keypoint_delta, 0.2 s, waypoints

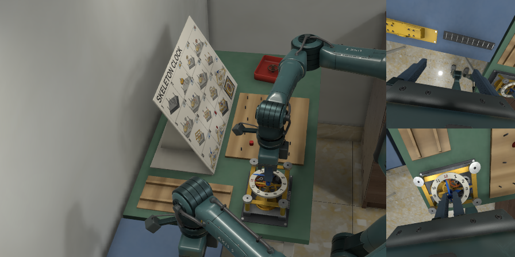R 130 1042 937, 0 100 0, 22 0 98, 12. L -51 967 634, 0 100 0, 22 0 97, 110. Base. Camera 1139, -4 68 73, 100 7 0

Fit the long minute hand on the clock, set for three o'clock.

R500505500502501511496501488 B500500500
